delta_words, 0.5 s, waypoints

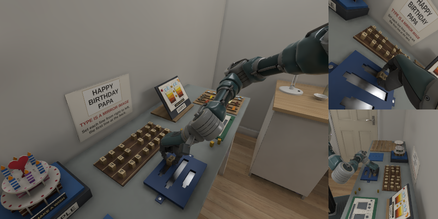R 26 454 421, -2 100 2, -84 -2 54, 11, tips 16 29 124, 15 65 126, 7 45 62, -10 42 56, -22 42 51. Base. Camera 1284, 0 49 87, 100 -1 0

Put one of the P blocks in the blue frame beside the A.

R left 9 up 28 away 1 tipaway 0 open 11t500492500i500507499m499499511r500498508l501497507 B500500500
